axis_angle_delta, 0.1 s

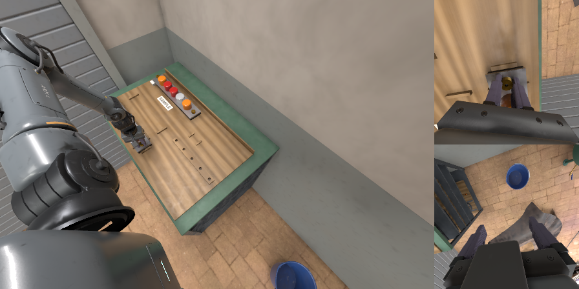R 363 -337 267, 0 0 -100, 0 -100 0, 94. L 105 647 53, 0 0 -100, -97 26 0, 23. Base. Head 55 61. Camera 197 54 831, 27 40 -87, 82 -57 0

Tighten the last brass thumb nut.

right position: 0.0 0.0 0.0
left position: 0.0 0.0 0.0; rotation: 0.00 0.00 -1.00 11.5; gripper: 0.0
base: 0.0 0.0 0.0
